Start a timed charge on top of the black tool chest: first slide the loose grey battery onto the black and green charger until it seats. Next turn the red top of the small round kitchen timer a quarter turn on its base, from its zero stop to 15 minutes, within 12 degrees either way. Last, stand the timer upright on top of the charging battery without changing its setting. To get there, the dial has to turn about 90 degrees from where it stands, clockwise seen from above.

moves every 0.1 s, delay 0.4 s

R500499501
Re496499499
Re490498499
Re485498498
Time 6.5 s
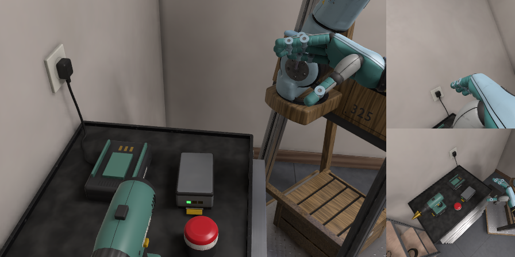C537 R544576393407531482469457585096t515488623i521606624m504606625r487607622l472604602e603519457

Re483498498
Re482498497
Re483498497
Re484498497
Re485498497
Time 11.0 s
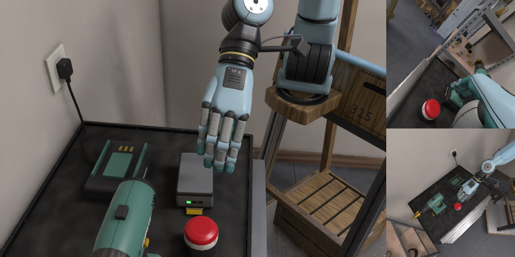C537 R514604376485598490494489401096t515491624i521602625m504603625r487603622l473601604e572513476

R492514510514470501500
R492515511514469499500
R492515512514469498500
R492515512514469496500
R492514513514470495500
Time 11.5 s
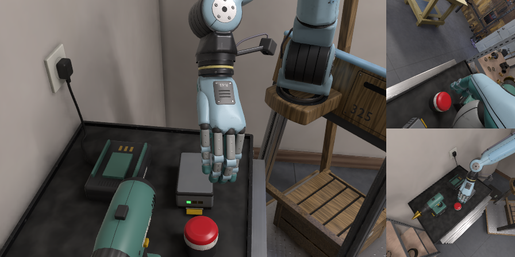C537 R511610380481598503536510407096t515491624i521602625m504603625r487603622l473601604e566515464

R492515514513470493500
R492515515512470492500
R492515516512470490500
R492515516512470488500
R492515517512471487500e473524468
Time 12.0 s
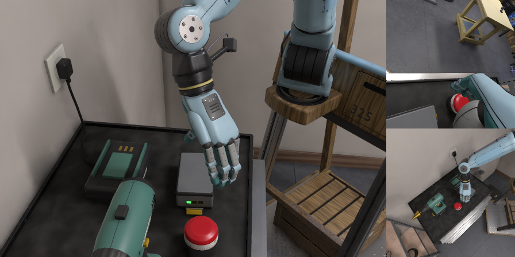C537 R507617385482597514573523435096t515491624i521602625m504603625r487603622l473601604e557520451

R492516517511472485500e473525469
R493515516510475485500e475525472
R494513515509478485500
R495510513507483488500
R497507510505487491500
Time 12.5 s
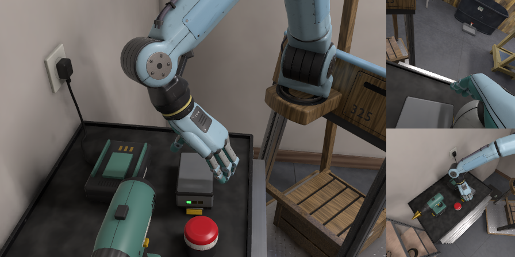C537 R504623392490596524596516475096t515491624i521602625m504603625r487603622l473601604e546529439

R498504506503493494500
hold
hold
R501499501
hold
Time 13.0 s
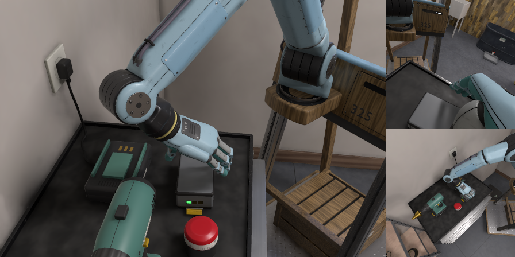C537 R502628397499595532600501500096t515491624i521602625m504603625r487603622l473601604e538536432

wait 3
R502498501
hold
R502498501500499500500
hold
R501499501
hold
hold
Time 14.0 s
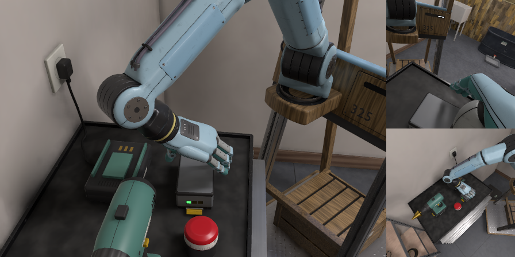C537 R502628397500595533600500500096t515491624i521602625m504603625r487603622l473601604e538537431

R501506501t500503500i500499500m500497500r500497500l500498501
R501515501t500504500i500497500m500496500r500496500
R500525500m500499500r500497500
R500530500t500507501i500497500m500498500r500495500l499498501
R500528500t500502500i500499500r500499500
R501523500t500504500i500497500m500495500r500496500l500496502
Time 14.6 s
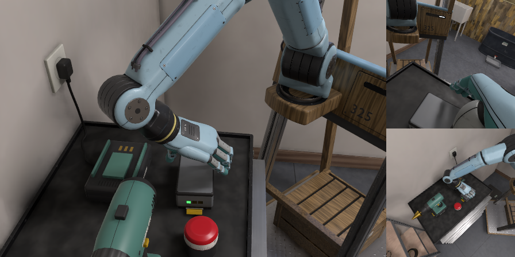C537 R502629397500595533600500501091t515494624i521600626m504600625r488600622l473598606e538537431

R501514500t500503500i500496500m500495500r500495500l500495502
Rt500505500i500496500m500495500
Rt500505500i500496500m500495500r500495500l500498501
R500500501t500499500i500496500m500495500r500495500l500501500
Ri500496500m500495500r500495500
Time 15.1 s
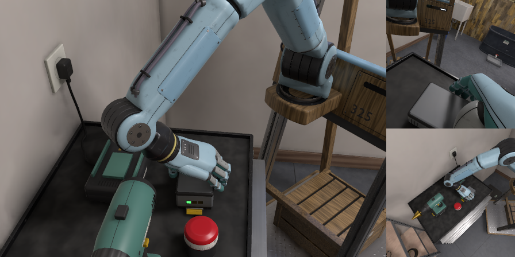C537 R502640397500594533600500501081t515500624i521596626m504596625r488594622l472593608e535541428

Ri500496500m500495500r500495500
Ri500496500m500495500r500495500
Ri500496500m500499500r500495500
Rt500509501m500499500r500499500l500499500
Rt500522500i500492500m500496499r500498500l500498501
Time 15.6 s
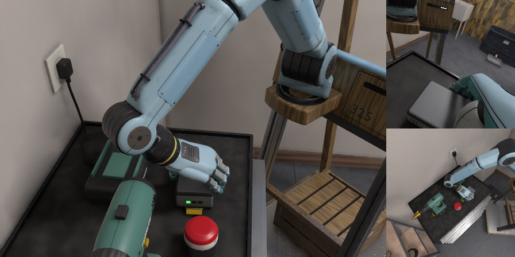C537 R502641397500595532600500501075t515499624i521590626m504589625r488587622l473593608e534541428

Rt501533498i500487500m500492499r500497500
R501498501t501533498i500486500r500496500
R501493500t500533497i500483499m500490499l499499500
R502485500e507495502
R501473500t500532497l500498501
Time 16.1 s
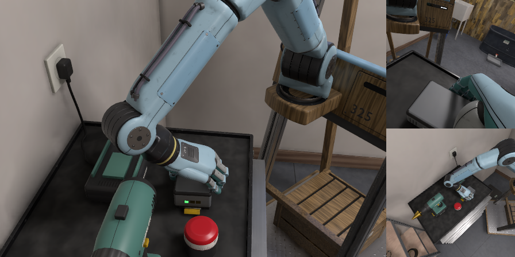C537 R502641397500595533600500501071t516502625i521588625m504587625r487586622l473590609e534542428

R501465501l500497501
R501464500
R501471501l500499500
R501481500
hold
hold
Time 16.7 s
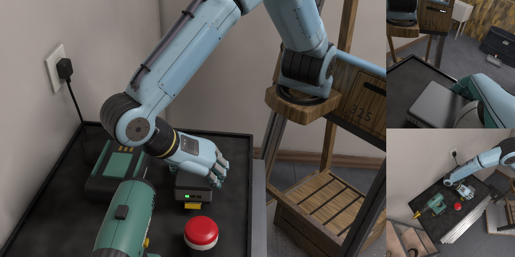C537 R502633397500595533600500501070t516502625i521588625m504587625r487586622l472588609e537538430

hold
hold
R500497502500504500500
R497496503500508500500
R493495505500515500500
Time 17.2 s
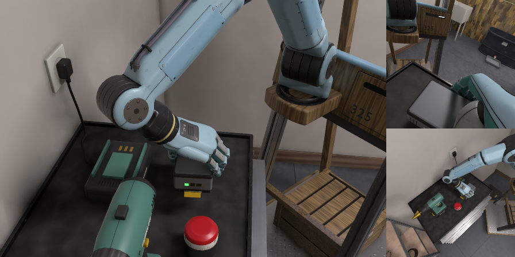C537 R502628397500595533600500501070t516502625i521588625m504587625r487586622l472588609e538537431

R490493507500521500500
R487492508500527501500
R486492509499530501500e495494513
R485492510499532501500
R485492510499532500500
R485493510500532500500
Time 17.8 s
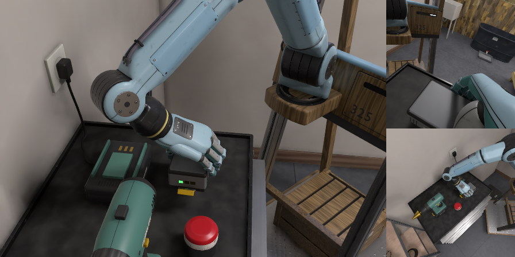C537 R500627398506594533599500484070t516502625i521588625m504587625r487586622l472588609e536536434

R485493510500532500500t499532497l500499500
R486493511500532500500
R486493511500532500500
R486494511500532500500e506489515
R485494511500533501500e508489515
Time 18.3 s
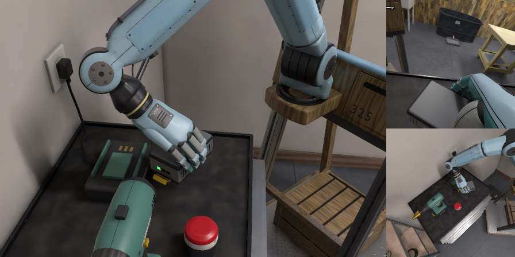C537 R494625402519595527582500442070t516502625i521588625m504587625r487586622l472588609e534534441

R486494511500532501500
R486495511500532501500
R487495511499532500500
R486495511499532501500t501532497m501490499l499499500
R486495511500532501500
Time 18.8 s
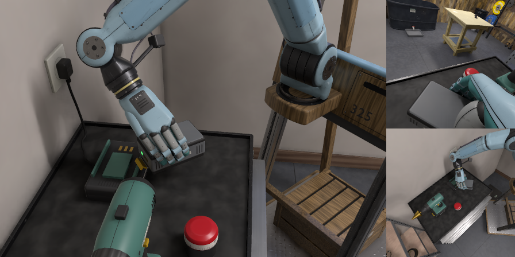C537 R488623405529594516547500412070t515502625i521588625m504587625r487586622l473588609e536529447

R486496511500532501500
R487496511500533500500
R487497511500532500500r501495499l500498500
R487497512500532500500e519489511
R488497511500532501500
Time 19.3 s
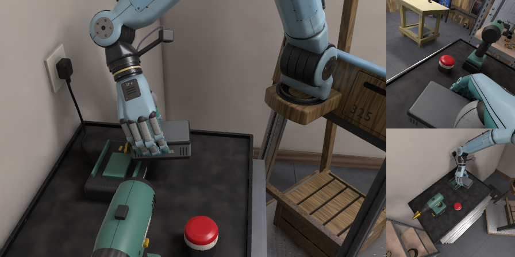C537 R482622409532595501503500400070t514502625i521588626m504587625r487586622l472587609e540524454

R488497511500532501500
R488497511500532501500
R488498511500532500500
R488499511500532500500
R488499510501532500500t502532497l500498500
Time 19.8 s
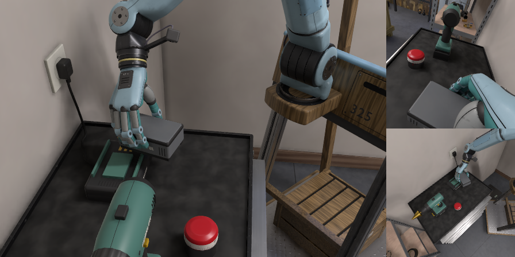C537 R476622413530595486458500409070t515502625i521588626m504587625r488586621l472586609e547520459

R488499510501532501500
R489500510501532501500
R489500510500532501500l500501500
R489500510500532500500
R489500509500532500500
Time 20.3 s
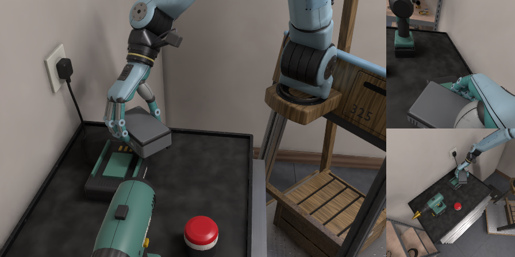C537 R470623416521595475422500438070t515502625i521588626m504587625r488586621l472585609e554517464

R489501509500530500500i499483499r500495500l501497501
R490501508501527501500
R492501506501521501500
R495500504500515501500
R497499503500509500500
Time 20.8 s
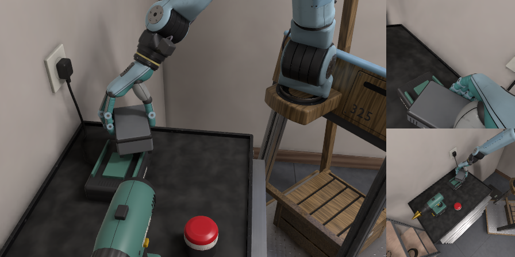C537 R464624420507595468402501479070t515502625i521588626m504587625r488586621l472586609e559516465

Rl500499500
hold
hold
hold
hold
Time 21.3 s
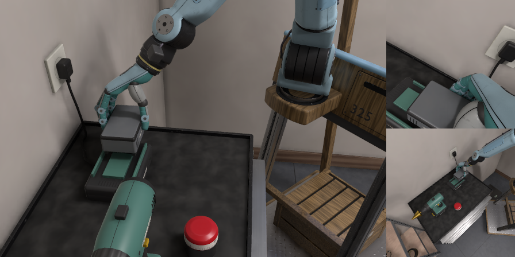C537 R461625422499595468400500505070t516502625i520588625m504587625r487586621l472584609e561517459

R501502497500500501500
R501506493
R501508488
R500508485501500501500
R500505483t499532497i500483499e495506486
R499502481e500506480
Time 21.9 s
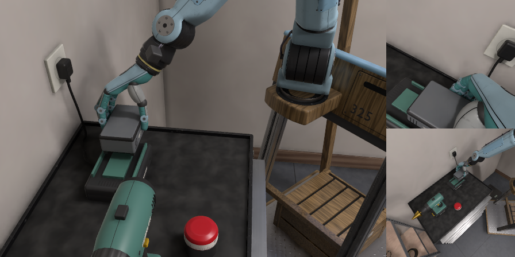C537 R461625421498595468400500505070t516502625i520588625m504587625r487586621l472584609e561517459

R499500480e504508476
R498498480e506508473
R498498482e506509475
R499497485e506507479
R500498490e503505486
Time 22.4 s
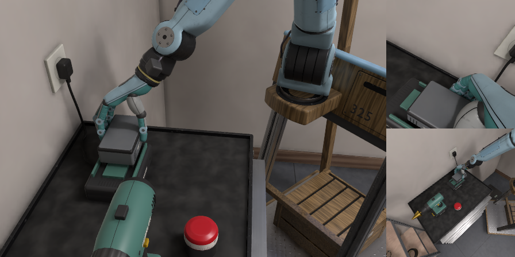C537 R461629415497595469400499505070t515502625i520588625m504587625r487586622l472585609e559519453

R500499496e501503493
R501501499e497501499
R500502501e495500503
R501504501e492499507
R501506501e489499510
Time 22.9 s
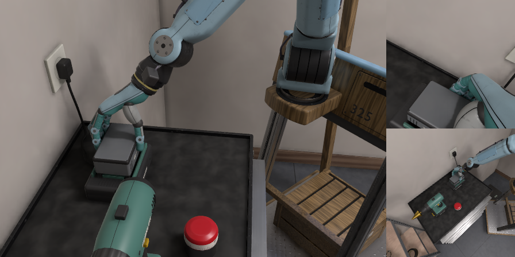C537 R460629408497595469400499505070t515502625i520588625m504587625r487586622l472585609e561522445

R502508501e485499514
R503510500e483499517
Rt500533497i500484499m500491499l500498500e485499514
hold
hold
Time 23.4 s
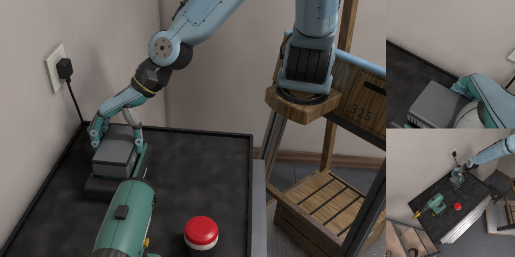C537 R459630408497595469400499505070t516502625i521588625m504587625r488586621l472585609e558521448

hold
hold
R502504499t499525499i499488500m500493499r500497500l500500501
R502499499t500508501i500496500m500498500r500499500l500500501
Rt500499500i500501500m500501500r500501500l500500499
